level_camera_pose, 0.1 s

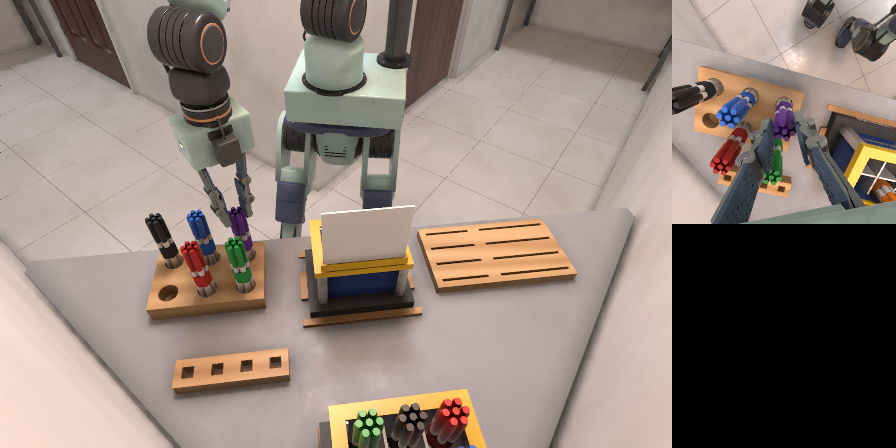R -172 469 473, 0 100 0, 80 0 60, 26. Base. Camera 625, 0 73 68, 100 0 0
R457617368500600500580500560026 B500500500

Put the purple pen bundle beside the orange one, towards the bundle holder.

R457616368500600500580500560000
